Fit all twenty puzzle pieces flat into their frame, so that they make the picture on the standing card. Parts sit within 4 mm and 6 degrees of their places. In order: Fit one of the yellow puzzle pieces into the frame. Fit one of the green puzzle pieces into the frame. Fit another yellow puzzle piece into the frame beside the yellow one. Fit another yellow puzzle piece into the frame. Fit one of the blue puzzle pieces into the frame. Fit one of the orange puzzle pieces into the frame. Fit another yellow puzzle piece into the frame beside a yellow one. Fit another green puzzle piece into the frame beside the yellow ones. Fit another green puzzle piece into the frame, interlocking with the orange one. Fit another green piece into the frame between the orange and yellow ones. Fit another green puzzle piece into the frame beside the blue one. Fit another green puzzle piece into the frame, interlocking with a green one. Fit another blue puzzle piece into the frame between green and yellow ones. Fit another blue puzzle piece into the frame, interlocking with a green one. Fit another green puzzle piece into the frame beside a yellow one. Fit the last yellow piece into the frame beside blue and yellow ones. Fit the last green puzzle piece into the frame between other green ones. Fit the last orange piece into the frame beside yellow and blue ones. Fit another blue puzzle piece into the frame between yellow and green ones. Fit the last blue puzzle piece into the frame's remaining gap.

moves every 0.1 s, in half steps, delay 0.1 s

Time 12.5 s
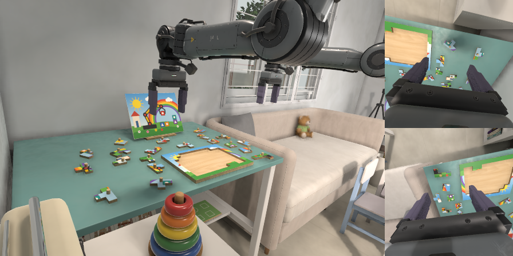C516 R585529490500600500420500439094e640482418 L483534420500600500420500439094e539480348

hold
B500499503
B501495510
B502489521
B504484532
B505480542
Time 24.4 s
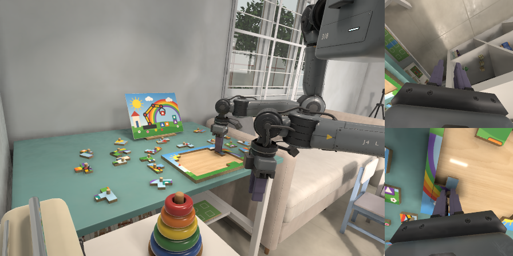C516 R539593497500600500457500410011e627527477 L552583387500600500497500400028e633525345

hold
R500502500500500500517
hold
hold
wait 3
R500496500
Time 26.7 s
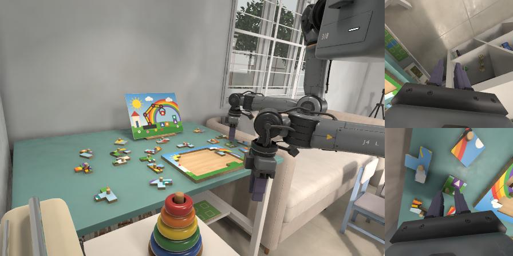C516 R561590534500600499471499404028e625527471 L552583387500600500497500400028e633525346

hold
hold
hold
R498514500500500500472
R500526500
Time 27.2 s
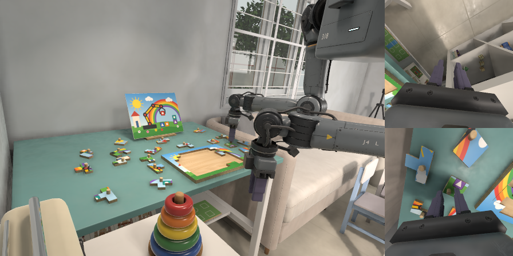C516 R562591535500600500471500404028e625527471 L552583387500600500497500400028e633525345

R500522500
R500510500
hold
hold
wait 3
R500494500
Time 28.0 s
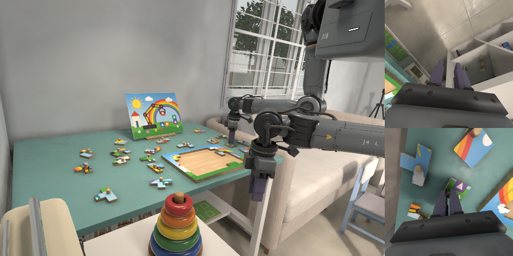C516 R561595535500600500471500404011e625527472 L552583387500600500497500400028e633525345

R500482500
R501466496500504500500
R500454492500512500500
R499456479500530500500
R498466467500548500500
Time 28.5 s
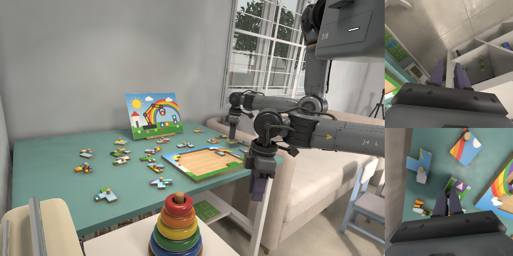C516 R562587534499600500465500406011e626527470 L552583387500600500497500400028e633525345

R498484454500560500500
R499496451500566500500
R499500452500568500500
R499500452498570500500
R497500450498570500500
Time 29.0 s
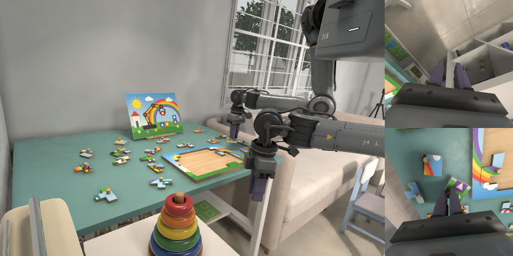C516 R561583521500600501418500443011e635526469 L552583387500600500497500400028e633525345

R497500450500570500500
R499500451500570500500
R499500451500570500500
R497500450500570500500
R497500450500570500500
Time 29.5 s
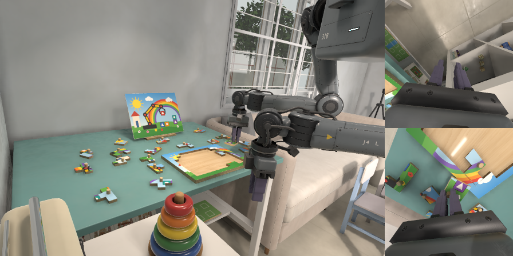C516 R561583507500600501400500506011e643524474 L552583387500600500497500400028e633525346

R497500450498570500500
R497500450498570500500
R497500450500570500500
R497500452500570500500
R499498452500570500500
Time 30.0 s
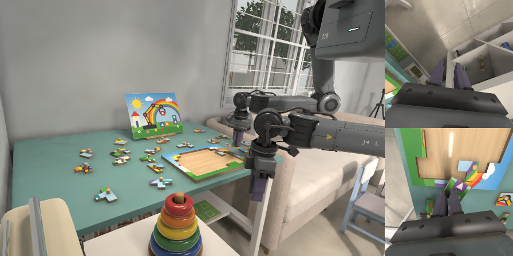C516 R560583494500600500426500567011e645523484 L552583387500600500497500400028e633525345

R497498450500570500500
R497500450500570500500
R497500450500570500500
R499500451500568500500
R498504454500566500500
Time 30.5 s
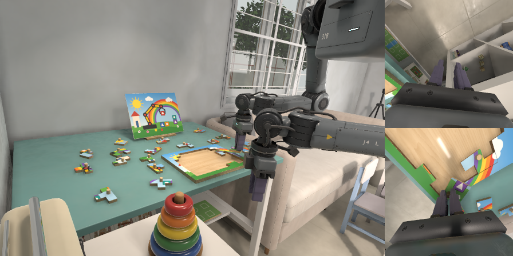C516 R560583480500600501483499599011e640524495 L552583387500600500497500400028e633525345

R499514459498558500500
R498522467498546500500
R497524477500528500500
R500524492500512500500
R502516500
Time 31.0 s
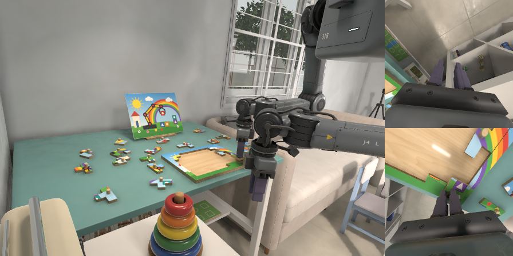C516 R559588471500600500525500597011e635525492 L552583386500600500497500400028e633525345

R502508500
hold
hold
hold
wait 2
R500504500
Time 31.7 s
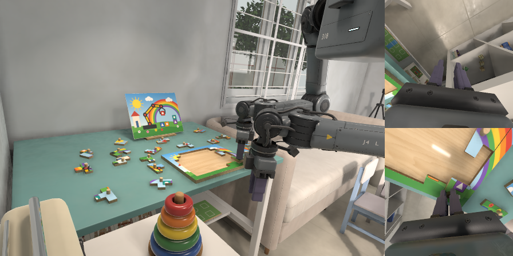C516 R559590471500600500525500597011e636526486 L552583387500600500497500400028e633525345

R500508502
R500512500
R500514500
R500512500
R500508500
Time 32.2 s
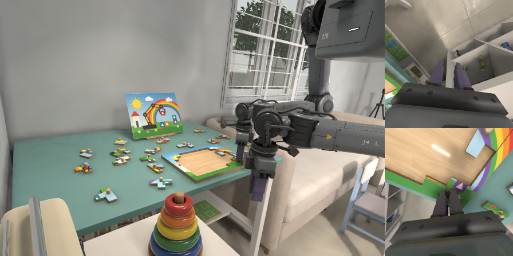C516 R559592471501600500525500597011e638526480 L552583387500600500497500400028e633525345

hold
hold
hold
R500500500500500500517
hold
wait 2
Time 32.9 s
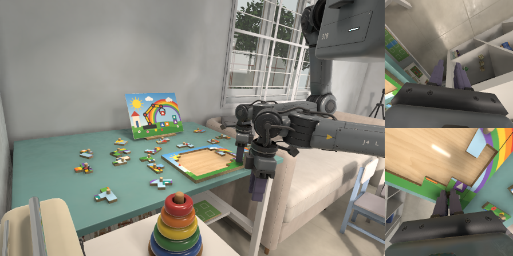C516 R559593471500600500525500597011e638526477 L552583387500600500497500400028e633525345

hold
hold
R500496500
R500488500
R496476509
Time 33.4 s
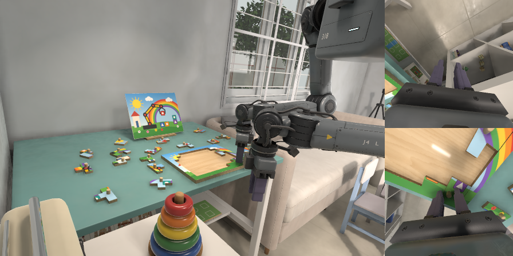C516 R559593471500600500525500597028e638526478 L552583387500600500497500400028e633525345

R491464522e493496572
R483464545501502502500e497494555
R477474571501504504500e496500518
R468486585499506504500e490506483
R462496594501506504500e479508466
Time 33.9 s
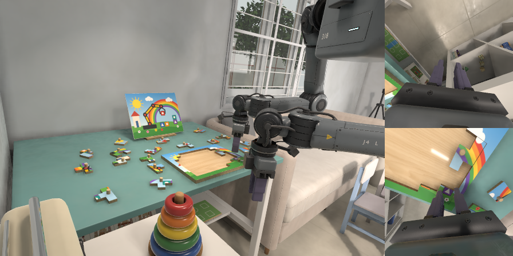C516 R555585484498600500527500596028e636525491 L552583387500600500497500400028e633525346

R462498602503506505500e468508462
R461500606503506505500e456508467
R461500606503506505500e447508473
R461500604501506504500e439506482
R463500604503508505500e432502490
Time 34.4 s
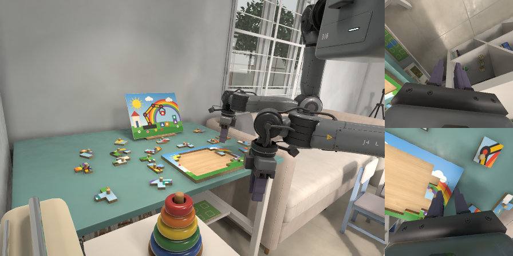C516 R544584512494600502533500594028e626528482 L552583387500600500497500400028e633525345

R463500604503508505500e426498499
R461498606503506505500e422494508
R459498605503506505500
R461498606503506505500
R460498608505506505500
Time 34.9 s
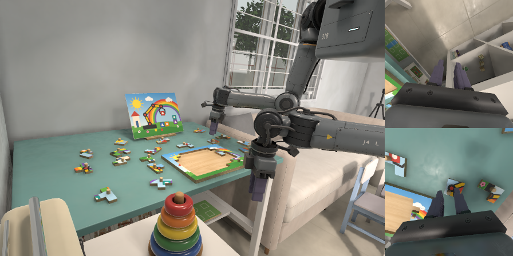C516 R534585540490599503539501592028e605527482 L552583387500600500497500400028e633525345

R460498608505506505500
R461498606503508503500
R460496608505508503500
R460496610505506505500
R462502602503506505500e444452571
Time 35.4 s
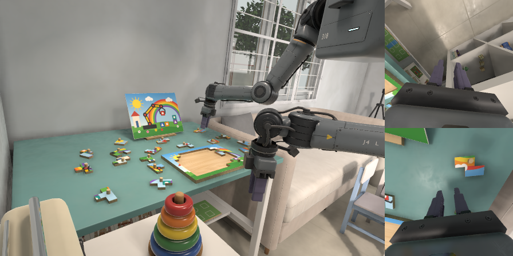C516 R523585569487599506544500590028e583519495 L552583387500600500497500400028e633525345

R466510593503506505500
R475518572503504503500
R485522546
R493520523504502501500
R498512510
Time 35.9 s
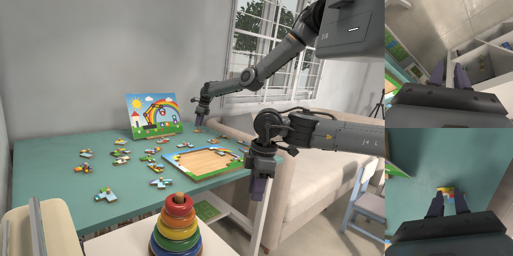C516 R516589588485599508547501588028e571506513 L552583387500600500497500400028e633525345

R500506502
hold
hold
hold
hold
R500514500500500500472
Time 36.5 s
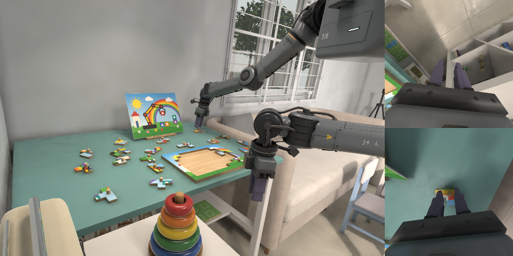C516 R516590588484598509548500588028e571505514 L552583387500600500497500400028e633525345

R500526502
R501520502
R500508502
R500504500
R500504498
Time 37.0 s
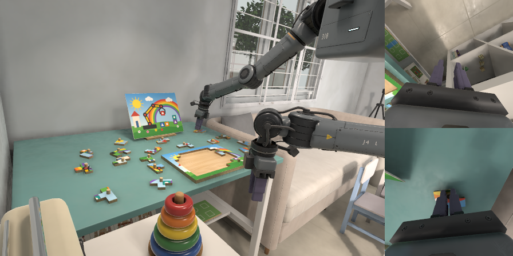C516 R516594589484598509548500588010e571504517 L552583387500600500497500400028e633525345

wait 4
R500496498
R501486496
R501468496500498500500
R502454490500492500500
R505456468500472500500
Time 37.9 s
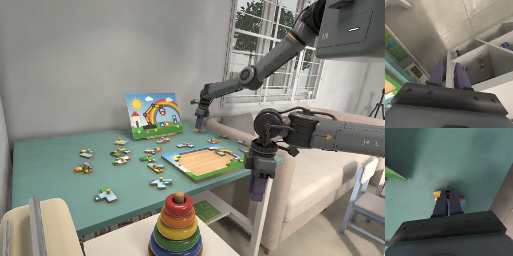C516 R516590588484598509547500588010e571506514 L552583387500600500497500400028e633525345

R507466444498452500500
R509484428498440500500
R510496422500434500500
R510500420500432500500
R513502419498432500500
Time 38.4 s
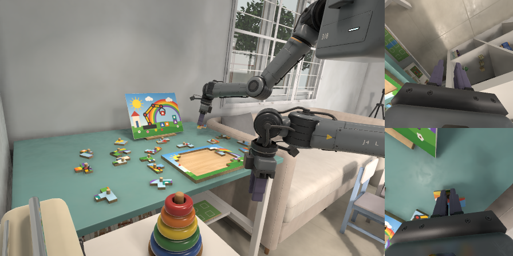C516 R518583573482598502505499600010e579516501 L552583387500600500497500400028e633525345

R512502421498430500500
R512502421498430500500
R513500419498432500500
R513500419500432500500
R512500421500430500500
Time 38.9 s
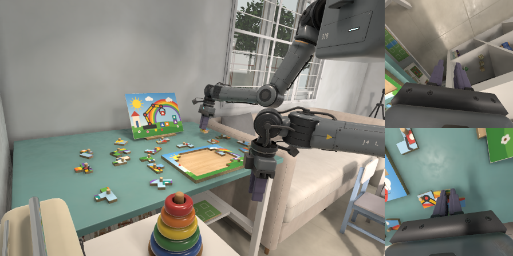C516 R522583551485598490443500582010e589523489 L552583387500600500497500400028e633525345

R512502421498432500500
R512500423498432500500
R514500423500432500500
R514500421500432500500
R514502421498432500500
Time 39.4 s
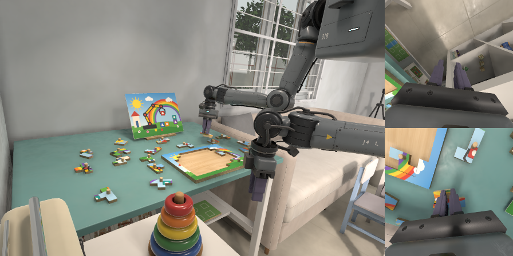C516 R525583530494599484404499530010e597526480 L552583387500600500497500400028e633525345

R514502423498432500500e517502471
R513500425498432500500e517500471
R513500425500432500500e518502475
R513504427500436500500e519502480
R513512437498446500500
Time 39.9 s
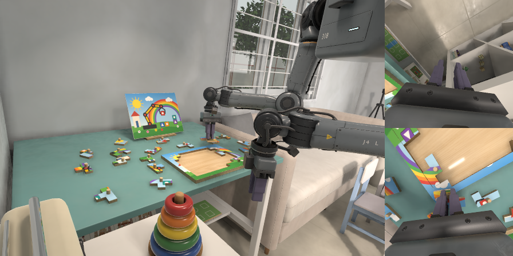C516 R529583508506598484406500465010e604527472 L552583387500600500497500400028e633525345

R509520453498456500500
R504526472500474500500
R502524490500490500500
R500516498
hold
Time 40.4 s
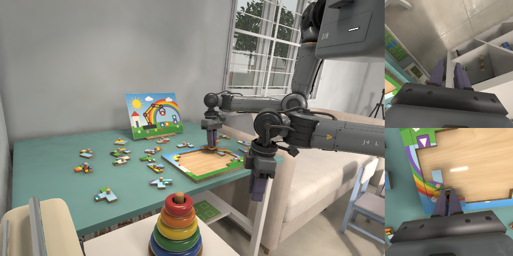C516 R531588497511598486423500436010e607527471 L552583387500600500497500400028e633525345

hold
hold
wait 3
R500504502
R499508504
R500512502
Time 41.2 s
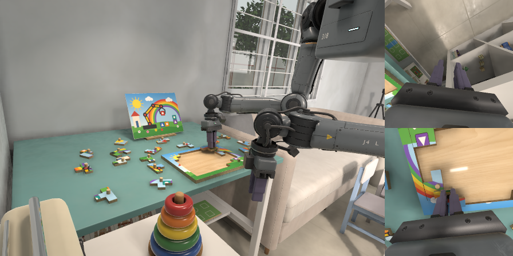C516 R531589498511598486423500436010e607527472 L552583387500600500497500400028e633525345

R500514500
R500512500
R500508500
R500504500
R500502500
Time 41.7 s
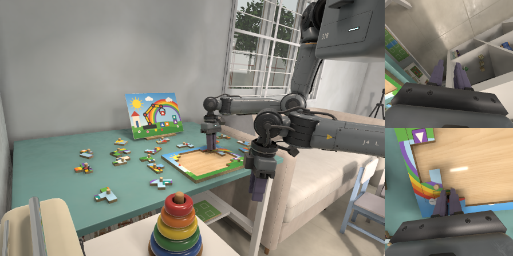C516 R531592498511598486423500436010e607527473 L552583387500600500497500400028e633525345

hold
hold
R500500500500500500518
hold
hold
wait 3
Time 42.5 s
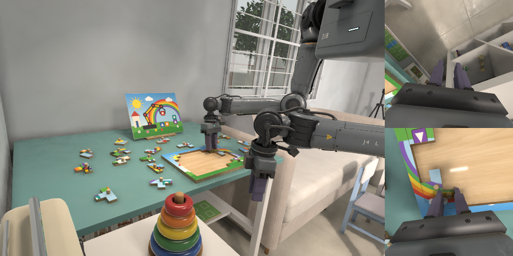C516 R531592498511598486423500436028e607527473 L552583387500600500497500400028e633525345

R500496500
R500490500
R503478507
R506468520502498500500
R513466540
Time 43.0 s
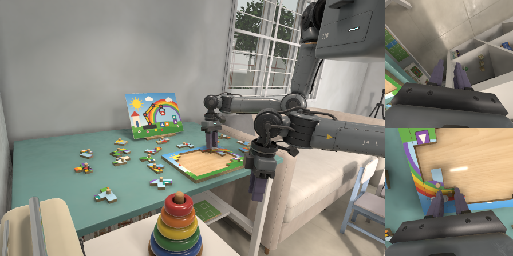C516 R532589499511598486424500436028e607527472 L552583387500600500497500400028e633525345

R522476565503496503500
R526486582505494505500
R532494592505492503500
R533500596505492503500
R530502599507494506500
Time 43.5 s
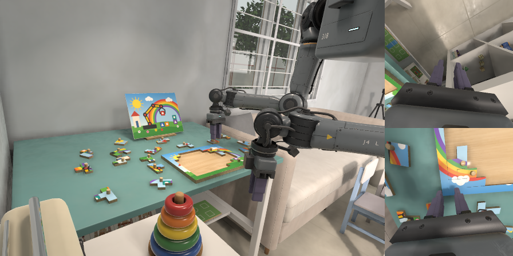C516 R538584519508599491427500431028e608527475 L552583387500600500497500400028e633525346

R532500600507494506500
R534500600507492506500
R532500600507492506500
R532500600505494505500
R530506593505494505500
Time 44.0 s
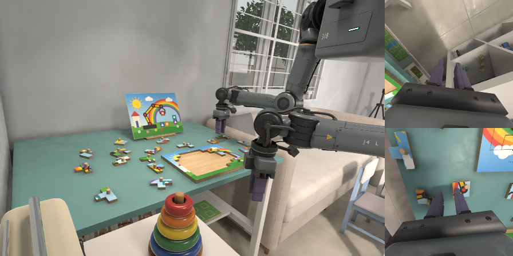C516 R547585547503600496432500427028e607527484 L552583387500600500497500400028e633525346

R526516580505494505500
R519522558505496503500
R511524533
R505520515
R501512504
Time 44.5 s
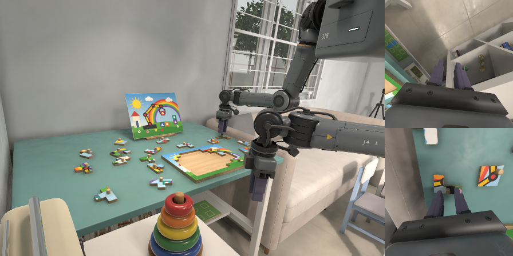C516 R552589563501600500435500424028e608526495 L552583387500600500497500400028e633525346

R502506500
hold
R500500500
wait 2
R500514500500498502472
R502526500
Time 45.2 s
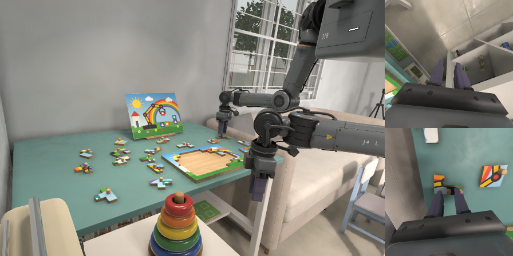C516 R552591563501600500435500424028e608526496 L552583387500600500497500400028e633525345

R502522500500500500500
R500510500
hold
hold
hold
